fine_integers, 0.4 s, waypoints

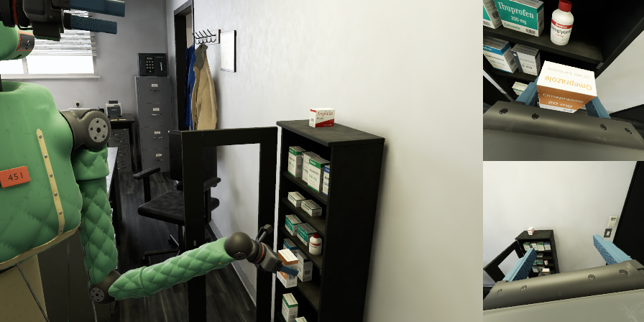R 566 -87 1649, 64 76 -11, 77 -62 15, 110. L 707 474 916, 60 62 -51, 72 -69 0, 73. Camera 1036 -561 1591, -42 86 -28, 90 44 1
56616,-8650,164858,-17840,-10053,-17157,11000,70700,47444,91627,-22461,-9592,-12772,7322

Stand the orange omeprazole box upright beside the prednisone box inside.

56637,-8731,164874,-17841,-10059,-17167,11000,71941,51412,84228,-22373,-9409,-13022,6854
